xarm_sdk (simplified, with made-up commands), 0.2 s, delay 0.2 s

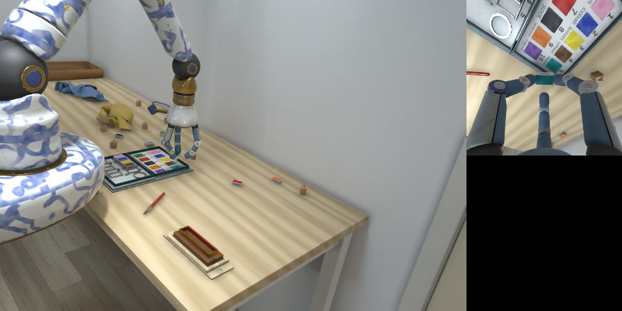R 482 57 68, 0 0 -100, 99 10 0, 32, tips 0 -24 147, 21 13 147, -20 11 145. Base. Camera -121 -761 517, 65 65 -40, 74 -67 12
arm.set_servo_cartesian([482.2, 57.4, 68.2, -179.8, 0.2, 95.9])
arm.set_gripper_position(191)
arm.move_thumb(0.0, -24.3, 146.7)
arm.move_index(21.5, 12.8, 146.5)
arm.move_middle(-19.6, 11.3, 145.5)
base.move(0.0, 0.0, 0.0)

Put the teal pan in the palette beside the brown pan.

arm.set_servo_cartesian([399.3, 95.2, 66.5, -179.8, 0.4, 71.6])
arm.set_gripper_position(169)
arm.move_thumb(0.0, -22.0, 145.5)
arm.move_index(19.1, 10.9, 145.8)
arm.move_middle(-19.3, 11.1, 145.4)
base.move(0.0, -0.1, 0.0)
